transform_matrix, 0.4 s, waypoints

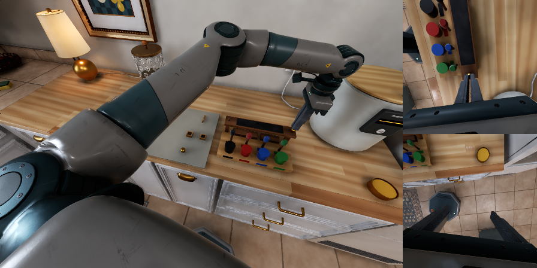R 370 -426 1226, 0 0 -100, 0 -100 0, 128. L 676 -94 1059, 0 0 -100, 97 26 0, 6. Base. Head 30 50. Camera 122 35 1503, 56 32 -77, 50 -87 0
right matrix: 1.000 0.000 -0.002 0.370 0.000 -1.000 0.002 -0.426 -0.002 -0.002 -1.000 1.226; gripper: 0.128
left matrix: -0.257 0.967 0.002 0.676 0.967 0.257 -0.004 -0.094 -0.005 0.001 -1.000 1.059; gripper: 0.006
base: 0.000 0.000 0.000
head: 0.523 0.870

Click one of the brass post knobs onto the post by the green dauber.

right matrix: 1.000 0.000 -0.001 0.370 0.000 -1.000 0.001 -0.426 -0.001 -0.001 -1.000 1.226
left matrix: -0.256 0.967 0.003 0.676 0.967 0.256 -0.004 -0.093 -0.005 0.002 -1.000 1.054; gripper: 0.000
